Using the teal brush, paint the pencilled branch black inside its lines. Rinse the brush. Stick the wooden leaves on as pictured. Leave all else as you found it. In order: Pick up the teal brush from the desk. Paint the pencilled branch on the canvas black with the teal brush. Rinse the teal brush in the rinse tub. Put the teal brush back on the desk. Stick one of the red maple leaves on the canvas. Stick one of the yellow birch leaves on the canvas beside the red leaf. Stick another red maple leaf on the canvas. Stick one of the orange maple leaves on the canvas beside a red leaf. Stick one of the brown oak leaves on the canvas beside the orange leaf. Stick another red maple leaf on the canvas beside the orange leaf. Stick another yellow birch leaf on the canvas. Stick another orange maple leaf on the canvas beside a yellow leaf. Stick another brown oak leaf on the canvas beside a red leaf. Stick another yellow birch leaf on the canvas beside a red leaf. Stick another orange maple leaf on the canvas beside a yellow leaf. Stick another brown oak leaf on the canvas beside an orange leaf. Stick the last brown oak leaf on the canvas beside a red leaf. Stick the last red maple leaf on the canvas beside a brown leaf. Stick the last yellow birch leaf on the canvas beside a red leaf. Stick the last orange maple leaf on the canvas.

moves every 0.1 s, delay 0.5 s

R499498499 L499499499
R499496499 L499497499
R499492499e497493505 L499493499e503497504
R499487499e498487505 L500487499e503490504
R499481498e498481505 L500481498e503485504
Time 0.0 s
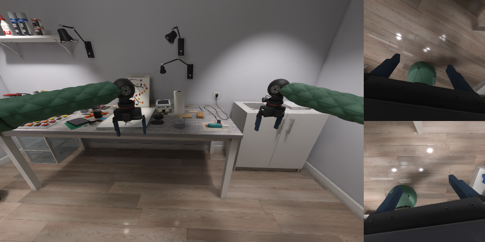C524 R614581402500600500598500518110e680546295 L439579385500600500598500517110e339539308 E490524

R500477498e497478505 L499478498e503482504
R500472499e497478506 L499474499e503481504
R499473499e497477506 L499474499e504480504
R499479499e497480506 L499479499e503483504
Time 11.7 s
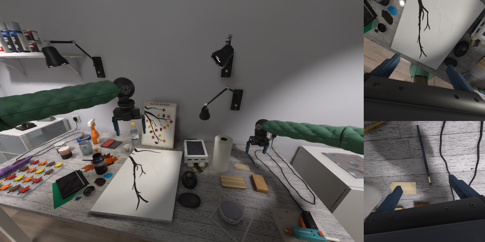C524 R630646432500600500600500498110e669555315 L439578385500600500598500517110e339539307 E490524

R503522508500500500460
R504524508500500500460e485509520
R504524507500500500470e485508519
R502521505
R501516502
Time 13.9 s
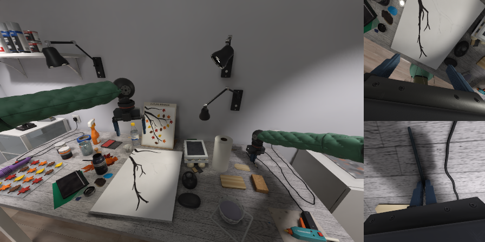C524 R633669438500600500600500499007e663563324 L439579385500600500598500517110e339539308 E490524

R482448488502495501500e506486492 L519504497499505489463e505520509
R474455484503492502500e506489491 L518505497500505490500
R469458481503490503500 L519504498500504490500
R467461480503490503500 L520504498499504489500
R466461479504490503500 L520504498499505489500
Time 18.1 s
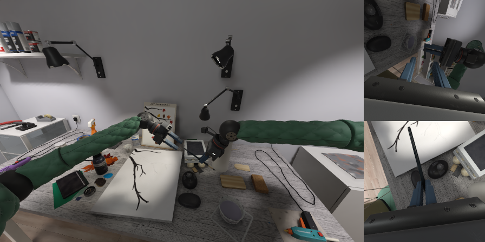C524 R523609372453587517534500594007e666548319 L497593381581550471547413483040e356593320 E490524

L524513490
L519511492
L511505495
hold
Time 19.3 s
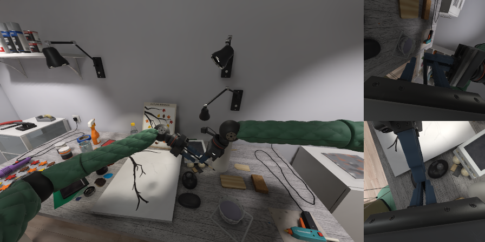C524 R523610372453587517534500594007e666548319 L519606373582550471547413483028e367600326 E490524

hold
hold
hold
R501497498
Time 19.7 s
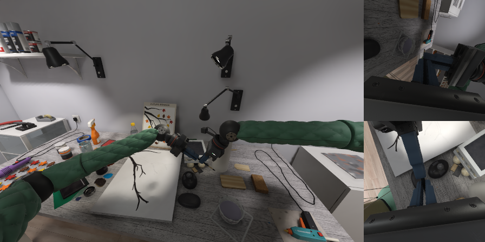C524 R523610372453587517534500594007e666548318 L519606373582550471547413483007e367600326 E490524

R505489497
R510479495500501500540 L498497499
R514474491498505498540 L491493501
R514473488496510496540 L484489504
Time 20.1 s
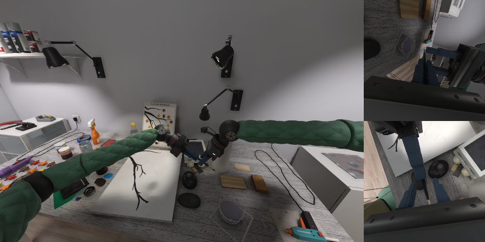C524 R523610372453587517534500594040e666548319 L519607373581550471547413483007e367600326 E490524

R509481489495513495540 L478487505
R504493491494515495531e494489507 L475487505500499502500e489490496
R501500492493516494500 L471489503500498505500e484481495
R501500492493516494500 L466489500501496509500e481477493
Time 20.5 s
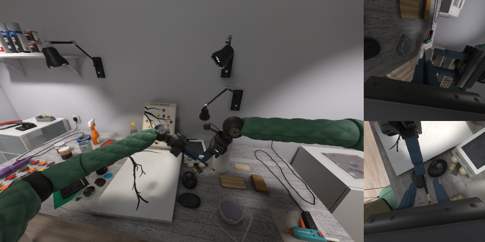C524 R526604371454587517536501593047e668548315 L518606373581550470547413483007e367600326 E490524

R501501491493516494500 L460491495501494513500e476472489
R500501491494516494500 L456491492501493515500e473466486
R500501490494516494500 L453491491502493517500e473464484
R500501491494516495500 L453492492502493517500e478467485
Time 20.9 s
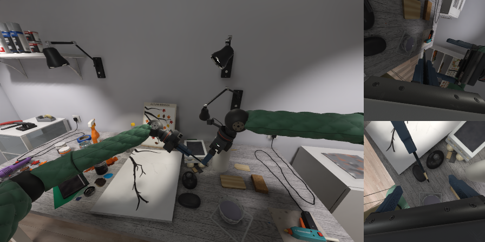C524 R530598367464591518555505584110e669544314 L509601376581552472549415483007e362597324 E490524

R500502491493516495500 L452492493501493517500e478468483
R500502492493516494500 L453492492501493517500
R500501492493516494500 L451490492501493518500
R500501490493516494500 L451491492501492517500
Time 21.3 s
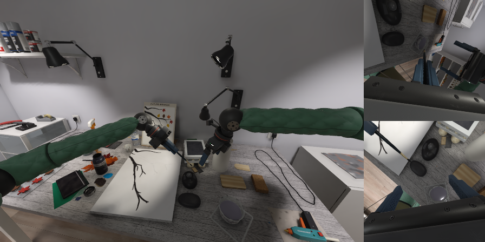C524 R531599363477596516574507567110e665539319 L491598374571567480566426488007e349583317 E490524

R500501490494516494500 L452491491501492517500e485474482
R499500490494515494500 L452490491501493517500
R500500492495512496500 L452490491502493517500
R500500495496509497500 L451490491502493518500
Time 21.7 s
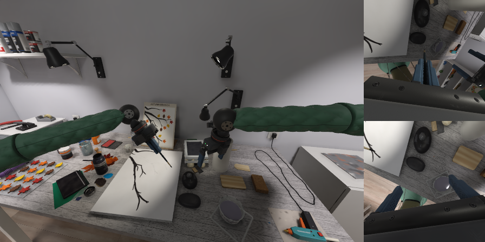C524 R531600361487598512587506548110e660536324 L473595372556582488582443494007e339568309 E490524

R500499497 L452490491501493517500e491480484
Re495497504 L454490492501493516500
L462491493501494514500
L474493494500496510500
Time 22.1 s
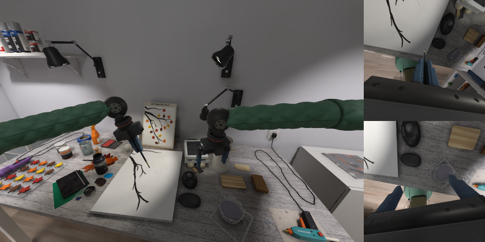C524 R532601357498600503597501523110e656533328 L449591368531595495595469505007e331556300 E490524

L487497497500498505500
hold
R500499499
hold
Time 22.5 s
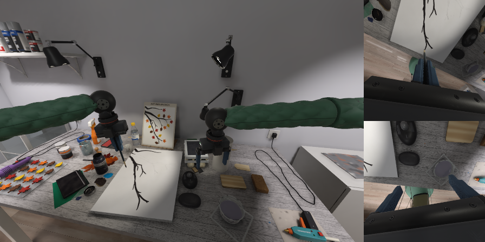C524 R532601356500600500598500517110e654532330 L428587365507600500599493515007e325547290 E490524

hold
hold
R500499498 L501499498
hold
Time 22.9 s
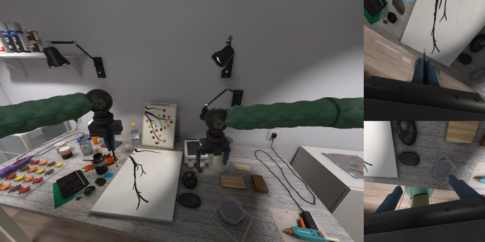C524 R532601356500600500598500518110e654532330 L423586365500600500598500518007e324545288 E490524

L501498499
L501498499
hold
hold
B501500495
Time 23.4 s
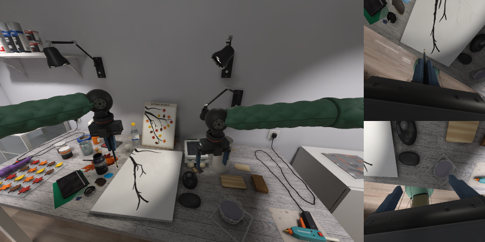C524 R532601356500600500598500518110e654532330 L424586364500600500598500518007e324545288 E490524

B503501481
R501499499 B504502464
B506503451
B507503445
B507502448
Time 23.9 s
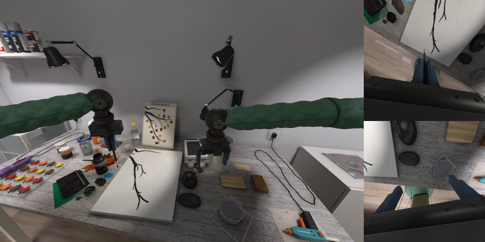C524 R532602356500600500598500518110e654532330 L424586364500600500598500518007e324545288 E490524

B505501460
B503501476
hold
hold
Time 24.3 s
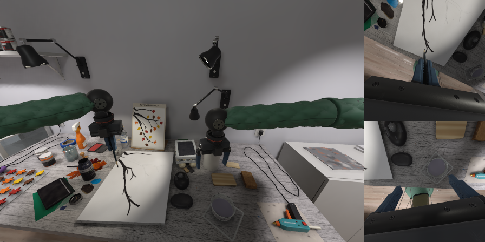C524 R532601356500600500598500518110e655532330 L424586365500600500598500517007e324545289 E490524

hold
hold
hold
E509505
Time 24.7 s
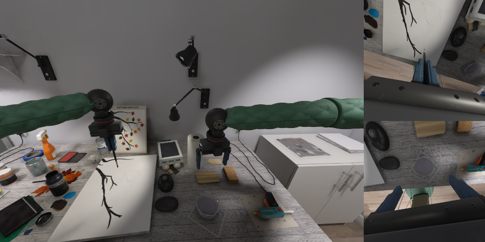C524 R532602355500600500598500518110e654532329 L424586364500600500598500518007e323545288 E490524

E532518
E564535
E591550
E600555
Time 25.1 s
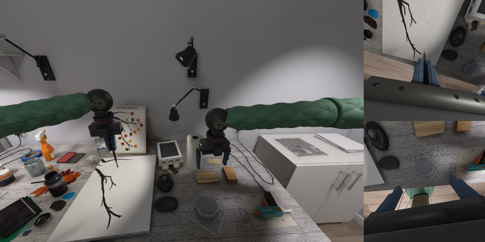C524 R532601356500600500598500518110e655532330 L424586364500600500598500518007e324545288 E490524

E589549
E559532
hold
hold
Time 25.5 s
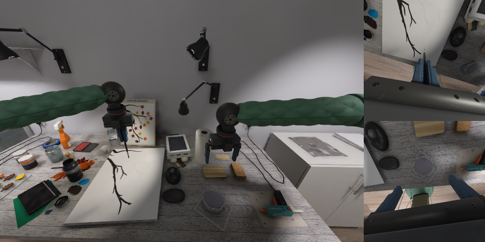C528 R546600351500600500600500506110e665530311 L440585372500600500600500506007e332544308 E496527

hold
hold
hold
hold
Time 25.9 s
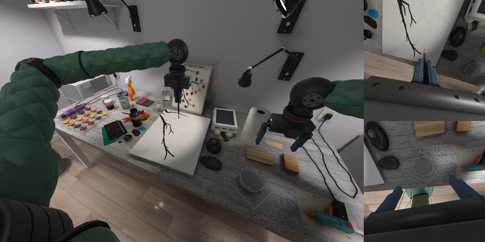C540 R590595326500600500595500468110e685525244 L499580385500600500595500468007e375539366 E518539

R491499509502500499500 L487500502
R482499520504501498500 L474502505
R472499531506501497500 L463504507
R466499538507501496500e480489554 L458505509
R463498542508501496500e474486558 L456505509
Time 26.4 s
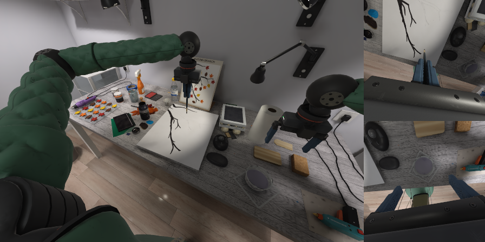C541 R594595322500600500593500464110e685525237 L506580385500600500593500464007e381538372 E521541

R464498543508501497500e471487556 L457505508
R466499541509501497500 L459504508
R466499541509501496500 L459504508
R467499541508502497500 L460504508e474506478
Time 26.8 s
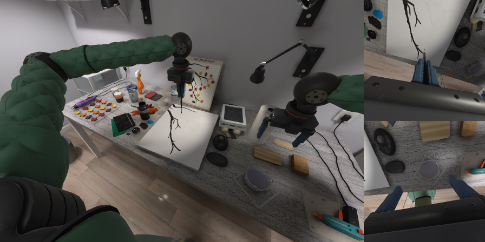C541 R587595331503600505593500463110e682523248 L496581388500600500593500464007e372541367 E521541

R466499541508502497500 L460504508e476505478
R466498541509501496500 L460504508e479506479
R466498542509501496500 L459504508e479506478
R466498542509501497500 L459504508
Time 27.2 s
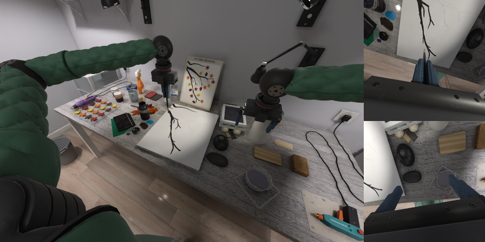C541 R572595349509598517592499462110e670516271 L478584392501600500593499464007e358544356 E521541

R466498542509501497500e458501540 L459505508
R467498541509501496500e455499538 L459506508
R467498541509501496500e455501536 L460507508
R467498541509501497500e454504534 L463512507
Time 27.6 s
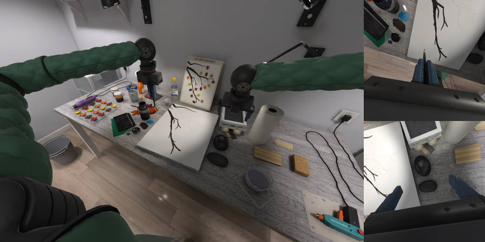C541 R557595368515595528591498459110e655513292 L460586396501600500593499464007e345547345 E521541

R466498542509502497500e453506533 L464517507
R467498541508501497500e452509531 L468524506500501501500
R467498541508501496500e452508528 L474530505500502500500
R467498541509501496500e449509527 L482535503501502500500
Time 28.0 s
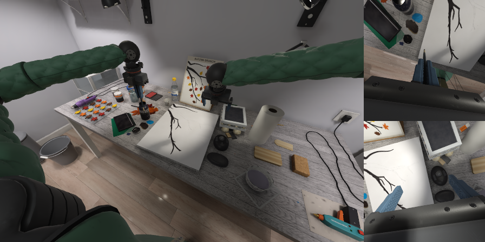C541 R542595387521590539590498457110e638511308 L441589400501600500593499464007e336549333 E521541

R467497541509501496500e448510525 L488537501501502500500
R467497541509501497500e447512523 L494540500
R467497541509501497500e445515522 L498540499500502500500
R467497541509501496500e445516519 L500533499
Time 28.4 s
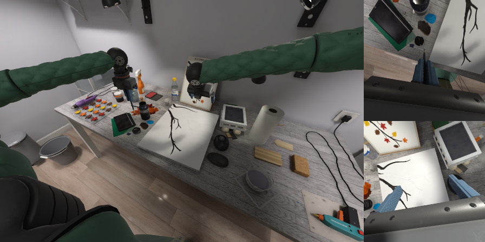C541 R527595406526583549589498455110e619512321 L426598404500600499593500464007e329552323 E521541

R469497538508501496500e445517517 L501525499500501500500
R476497530507501497500e455517513 L501512499501501500500
R484496521505501498500e466515509 L501502498
R493496510
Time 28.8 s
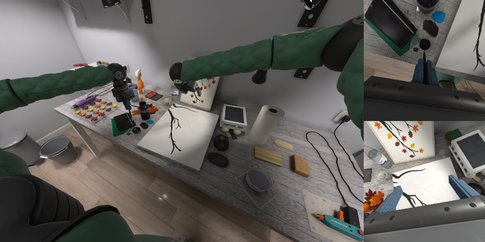C541 R512595425532575558588499453110e598514331 L420615405500600500592500461007e327554319 E521541

R499497502
hold
hold
hold
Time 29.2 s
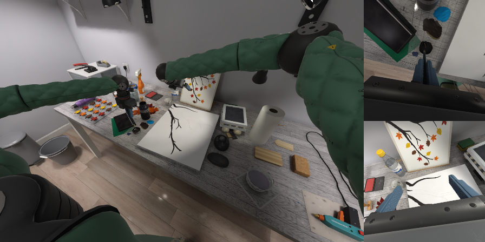C541 R498595442537566565587499451110e579518337 L420628405500600500591500459007e328556319 E521541

hold
L501498499
R503498498 L502498499
hold
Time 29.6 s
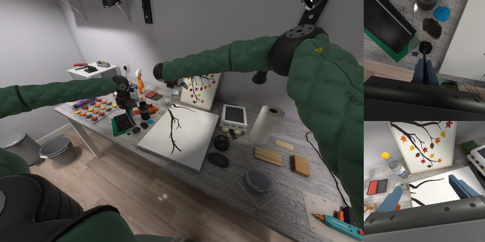C541 R496594445538565566587499451110e575520338 L420628405500600500591500459007e328556319 E521541

hold
hold
R503504489498500501460 L502506500
R506511478495499503460 L504513501
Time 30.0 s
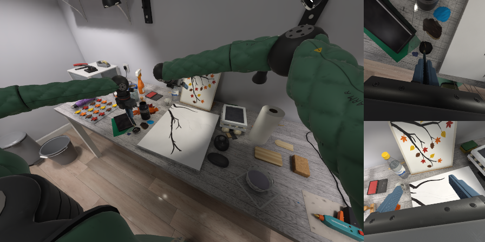C541 R496595445538565566587499451110e575520338 L420628405500600500591500459007e328556319 E521541

R511518468492499505460e520510499 L504513501
R514523460490499505500e524511498 L502510500500500501500
R514524455489499505460e527514498 L501507498
R513524454488499506460e527516498 L500505498
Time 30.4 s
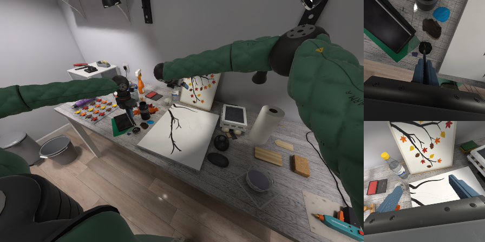C541 R496594445538565566587500451110e575520338 L420628405500600500591500459007e328556320 E521541

R513525454488499506460e527518497
R513526454488499506470e528520496
R513525456488499506500e526521496
R513525456488499506500e526520495
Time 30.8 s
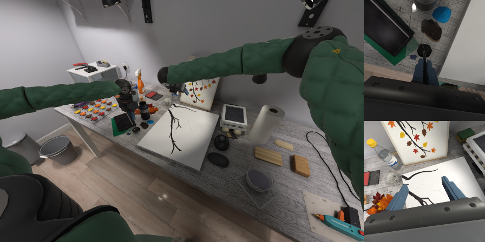C541 R500602432533573559588499452070e586520336 L421633406500600500591500459007e329556322 E521541

R514526454488499506500e526521494 L500502499
R514524454488499506500
R513524454488499506500
R513524454488499505500
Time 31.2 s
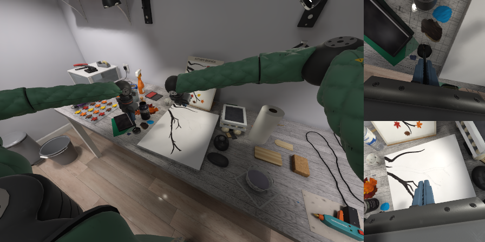C541 R506614412525585546589499454000e600526334 L421634407500600501591500459007e329557322 E521541

R513524454488499505500e523522491
R513524453488499506500e525523489
R513523455489499506500e525524488
R513522457489499505500e521525489
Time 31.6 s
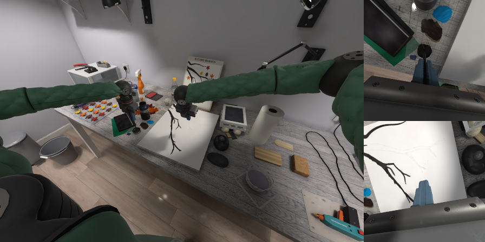C541 R511625393516594531590500456000e614533330 L421634407500600500591500459007e329557322 E521541

R510517465491499504500e516521491
R507511476494500503500e510514494
R503506487496500502500
hold
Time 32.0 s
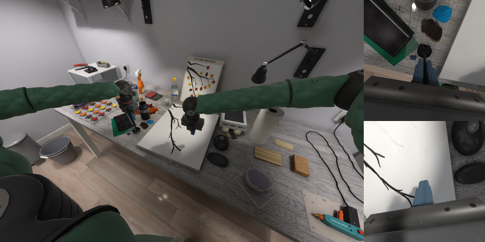C541 R516636373507599514591500458000e626542325 L421634407500600500591500459007e329557323 E521541

hold
hold
R501498499
hold
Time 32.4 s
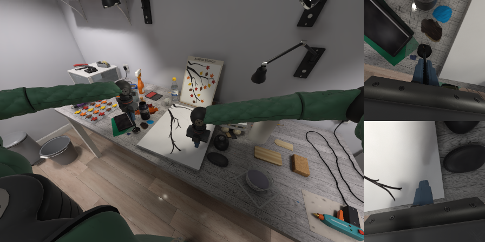C541 R520644358501600502591500458000e634549320 L421634407500600500591500459007e329557323 E521541

L500497499
L500486499
L505472500
L514460502
L527462505
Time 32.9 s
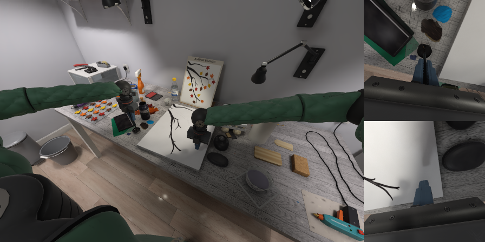C541 R521645357500600500591500459000e635550320 L421634407500600500591500459007e329557323 E521541

L540474508499500500500
L546485511e529497542
L548490512e532496542
L548489511500500500500e534497541
